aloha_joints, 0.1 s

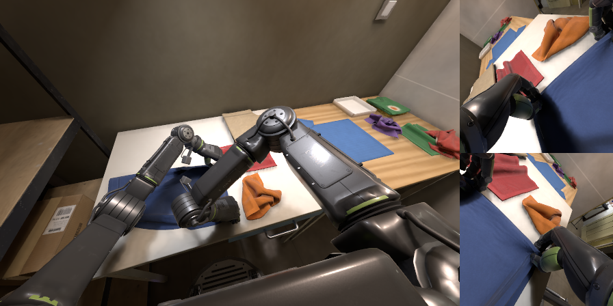R joints 86 -1 -119 110 -98 101 9, 305 -45 818, 0 0 -100, 27 -96 0, 2, tips 17 43 122, 21 61 125, 4 59 125, -13 55 122, -28 56 109. L joints 52 3 -45 58 69 -80 -62, 516 -41 818, -1 0 -100, 13 99 0, 1, tips 17 -44 121, 21 -61 125, 4 -59 124, -13 -55 122, -27 -57 109. Torso joints 416. Base. Head -12 48. Camera 100 -17 1383, 65 -14 -75, -22 -98 0
[0.914, 0.051, -0.790, 1.020, 1.198, -1.402, -1.083, 0.01, 0.017, -0.044, 0.121, 0.021, -0.061, 0.125, 0.004, -0.059, 0.124, -0.013, -0.055, 0.122, -0.027, -0.057, 0.109, 1.507, -0.024, -2.074, 1.911, -1.711, 1.765, 0.153, 0.02, 0.017, 0.043, 0.122, 0.021, 0.061, 0.125, 0.004, 0.059, 0.125, -0.013, 0.055, 0.122, -0.028, 0.056, 0.109, 0.416, 0.000, 0.000, 0.000, -0.217, 0.839]

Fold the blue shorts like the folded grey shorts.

[0.924, 0.067, -0.782, 1.063, 1.205, -1.431, -1.053, 0.00, 0.018, -0.063, 0.112, 0.021, -0.044, 0.119, 0.004, -0.052, 0.121, -0.013, -0.055, 0.122, -0.027, -0.057, 0.109, 1.531, -0.026, -2.045, 1.929, -1.680, 1.784, 0.160, 0.00, 0.018, 0.063, 0.112, 0.020, 0.044, 0.119, 0.004, 0.052, 0.122, -0.012, 0.054, 0.122, -0.028, 0.056, 0.109, 0.416, 0.000, 0.000, 0.000, -0.217, 0.839]
